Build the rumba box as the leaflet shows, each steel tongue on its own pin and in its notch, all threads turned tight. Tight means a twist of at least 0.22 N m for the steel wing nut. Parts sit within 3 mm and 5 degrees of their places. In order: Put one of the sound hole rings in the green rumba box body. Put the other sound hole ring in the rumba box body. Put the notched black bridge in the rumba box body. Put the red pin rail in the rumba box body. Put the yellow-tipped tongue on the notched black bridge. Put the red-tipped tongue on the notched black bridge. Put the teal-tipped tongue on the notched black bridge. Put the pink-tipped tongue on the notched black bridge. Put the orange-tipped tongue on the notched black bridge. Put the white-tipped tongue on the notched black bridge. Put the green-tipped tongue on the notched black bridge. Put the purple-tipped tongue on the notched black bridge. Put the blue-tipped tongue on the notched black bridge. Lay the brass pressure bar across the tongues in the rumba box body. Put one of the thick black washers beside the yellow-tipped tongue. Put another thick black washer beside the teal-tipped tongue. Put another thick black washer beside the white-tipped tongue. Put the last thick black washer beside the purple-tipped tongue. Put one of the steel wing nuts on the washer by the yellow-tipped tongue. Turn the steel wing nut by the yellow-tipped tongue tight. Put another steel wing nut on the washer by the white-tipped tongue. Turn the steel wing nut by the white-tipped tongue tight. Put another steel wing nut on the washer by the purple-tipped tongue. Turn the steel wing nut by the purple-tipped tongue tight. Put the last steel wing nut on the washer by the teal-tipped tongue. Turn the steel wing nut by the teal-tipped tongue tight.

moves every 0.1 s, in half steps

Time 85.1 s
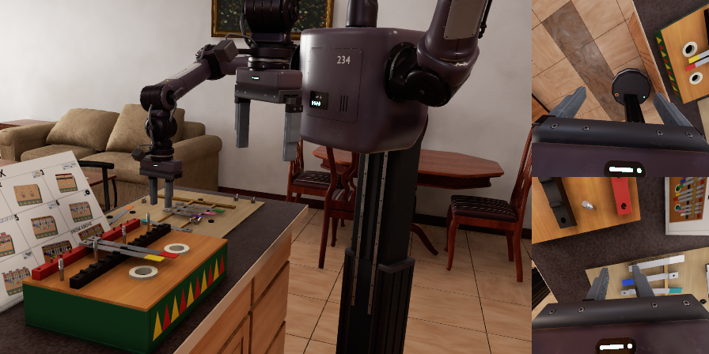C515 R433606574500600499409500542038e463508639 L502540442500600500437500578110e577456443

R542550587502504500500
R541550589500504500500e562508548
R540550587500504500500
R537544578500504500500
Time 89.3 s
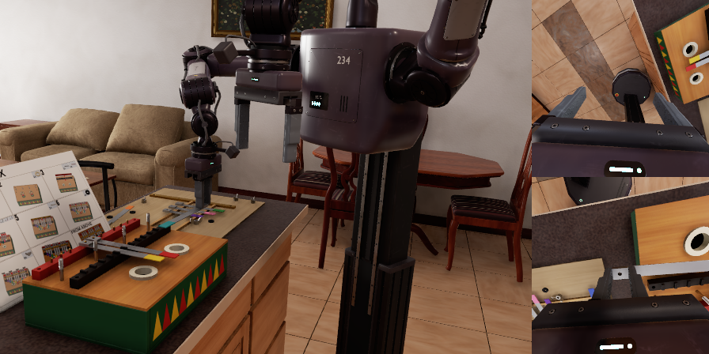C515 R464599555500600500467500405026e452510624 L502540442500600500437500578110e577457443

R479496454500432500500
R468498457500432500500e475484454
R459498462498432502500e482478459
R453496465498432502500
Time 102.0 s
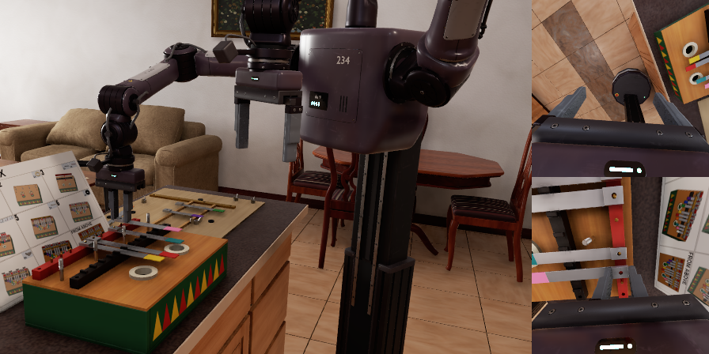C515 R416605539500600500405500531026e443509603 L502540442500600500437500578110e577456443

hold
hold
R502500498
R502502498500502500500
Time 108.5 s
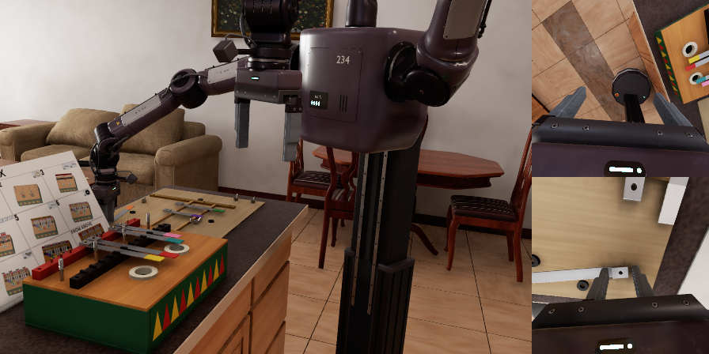C515 R382637618500600500490500401038e448527608 L502540442500600500437500578110e577456443

hold
hold
hold
hold
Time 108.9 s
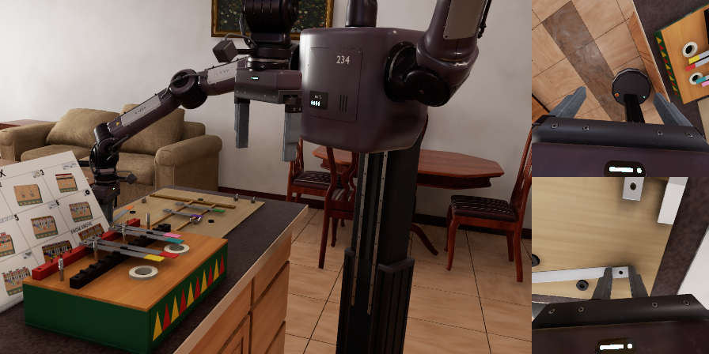C515 R381637618500600500490500401026e448527608 L502540442500600500437500578110e577456443

hold
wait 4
R508494501
hold
hold
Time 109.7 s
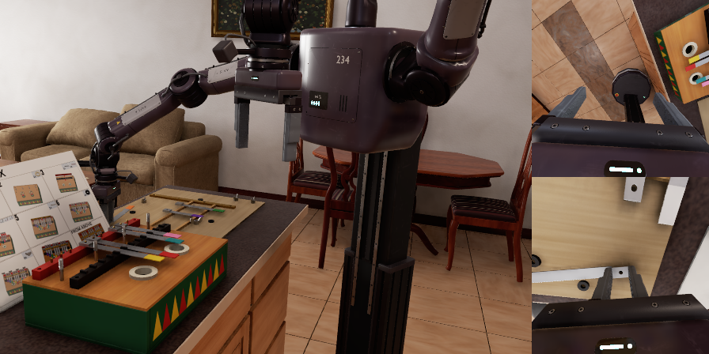C515 R382637618500600499490499401026e448526609 L502540442500600500437500578110e577456443

hold
hold
R506474499502502500500
R515452496502504500500
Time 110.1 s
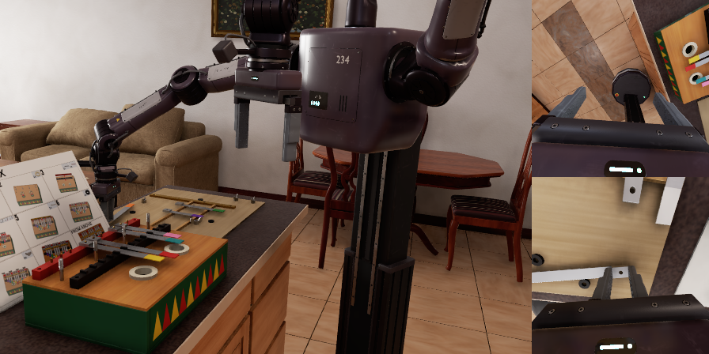C515 R382634618500600500489500401026e448524610 L501540442500600500437500578110e577456443

R540438488500514500500
R564434477500522500500
R578434467500528500500
R585440462498530500500
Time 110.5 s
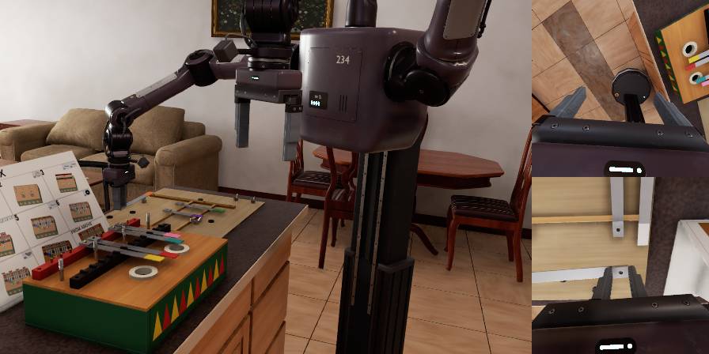C515 R395620612499600500472500404026e455512629 L502540442500600500437500578110e577456443

R587450456498534500500
R588462454500536498500
R582470452500538498500
R574474450500538498500
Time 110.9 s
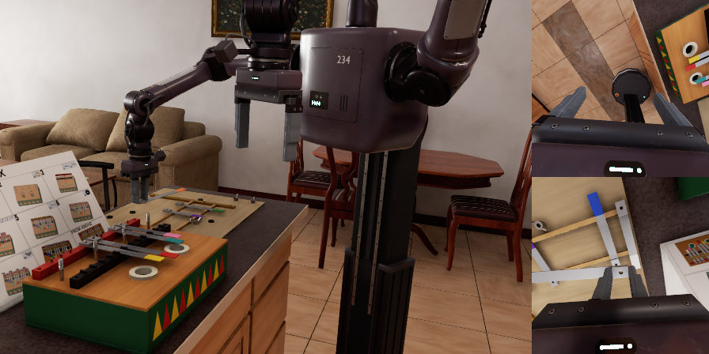C515 R413612602499600500446500416026e466509641 L502540442500600500437500578110e577456443

R568476450500536498500
R561476446500536500500
R555476445500538500500
R551476445500538498500
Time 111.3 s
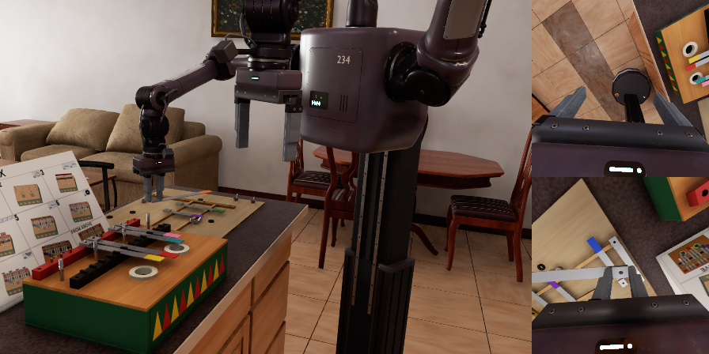C515 R426607591499600500425500434026e468508643 L502540442500600500437500578110e577456443

R545476442500536498500
R537476439500536500500
R530476438500536500500
R522476437500538500500
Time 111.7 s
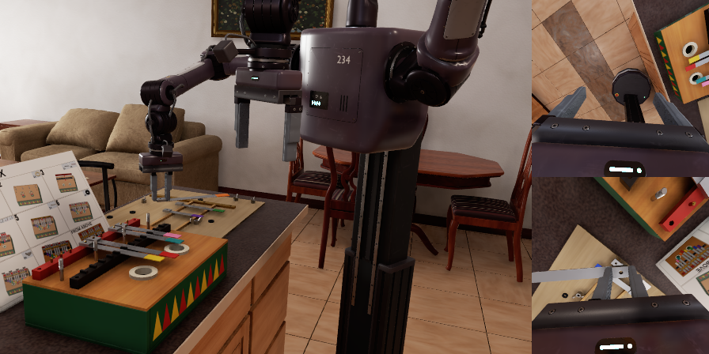C515 R432602577499600500410500457026e465508640 L502540442500600500437500578110e577456443

R512476433500538500500
R504476430500538500500
R497478429500536500500e452494442
R491480428500536498500e455490437
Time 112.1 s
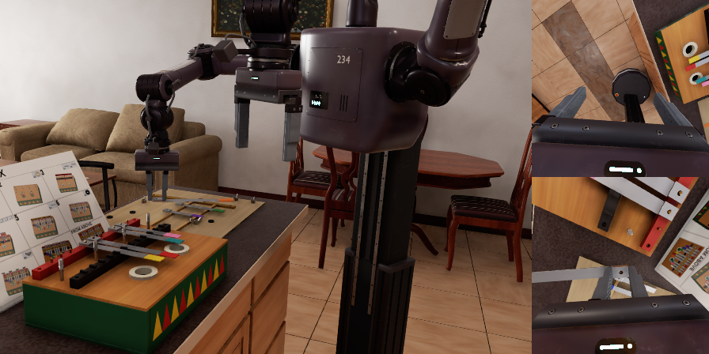C515 R432598562499600500401500484026e456508630 L502540442500600500437500578110e577456443

R481484424498538500500
R473492423500538500500
R464496418500536500500e458492413
R456498415500534500500e462480403
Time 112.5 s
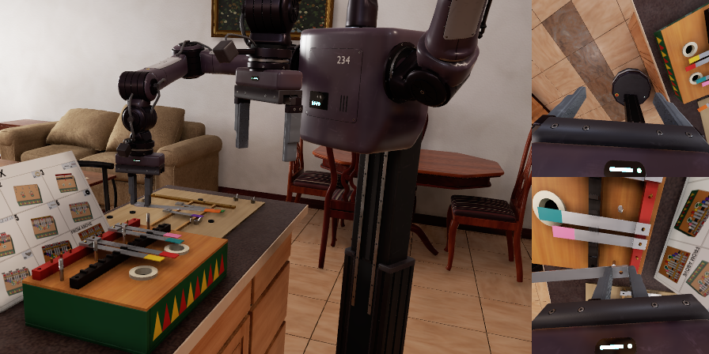C515 R425597544500600500401500513026e447507614 L502540442500600500437500578110e577456443

R448496413500528500500e469470394
R446498413500522500500e478476393
R448504417500518502500
R454514428500514502500
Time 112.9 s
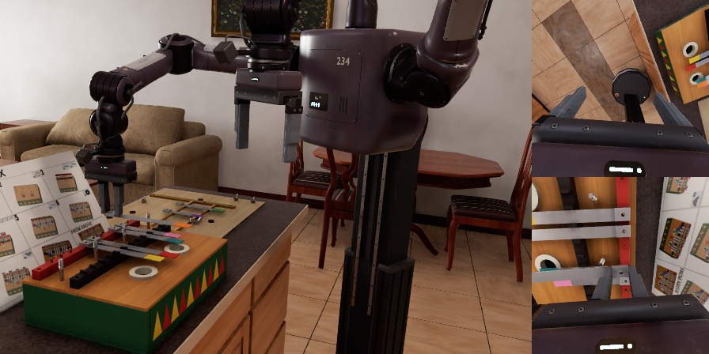C515 R412598525500600501404500529026e442503591 L502540442500600500437500578110e577457443

R472530455
R492544487
R502530502498500502500
R503508505
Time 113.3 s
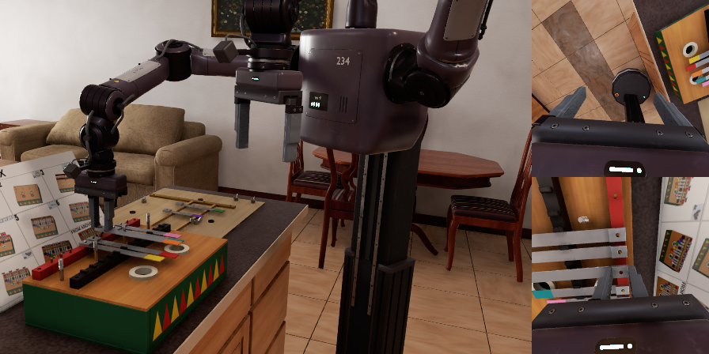C515 R410605521499600500405499531026e442507583 L502540442500600500437500578110e577456443

hold
hold
hold
hold
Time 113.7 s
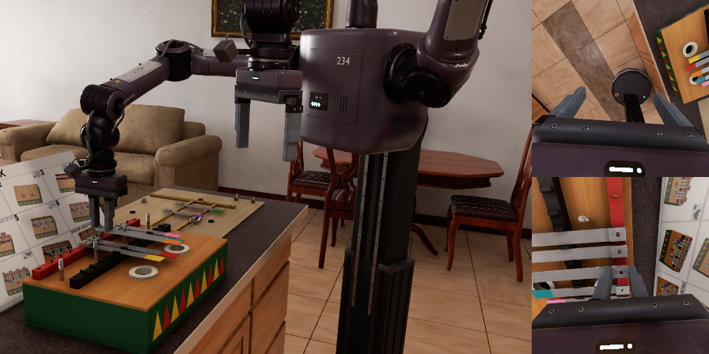C515 R410605521499600500405499531026e442507583 L502540442500600500437500578110e577456443

R502500502
R502500502
hold
hold
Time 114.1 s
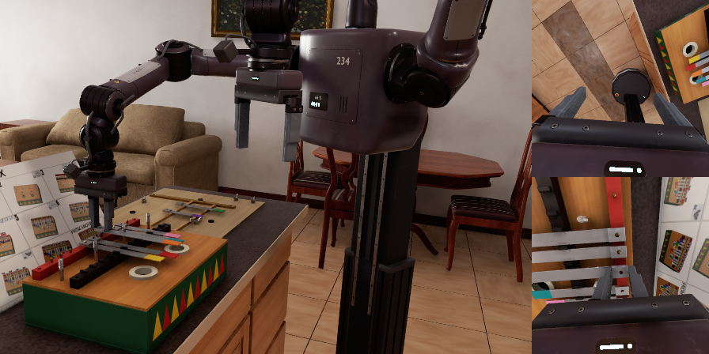C515 R409605521499600500405499531026e442507583 L502540442500600500437500578110e577456443

hold
R502500500
R502504500498502500500
R502508500
R502510500
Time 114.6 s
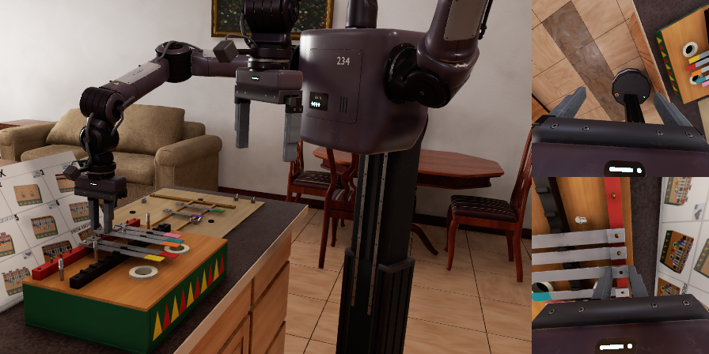C515 R409606521499600499405500532026e442508583 L502540442500600500437500578110e577456443

R504512501
R504512503
R502508500
hold
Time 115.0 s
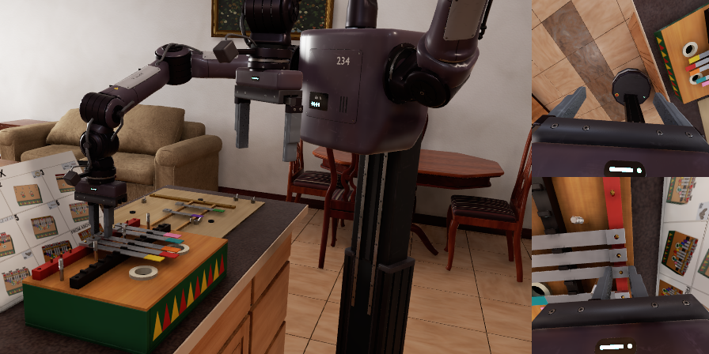C515 R409609521499600499405500532026e442509582 L502540442500600500437500578110e577456443

R504498501
hold
R502498502500500500510
R502498502500500500508
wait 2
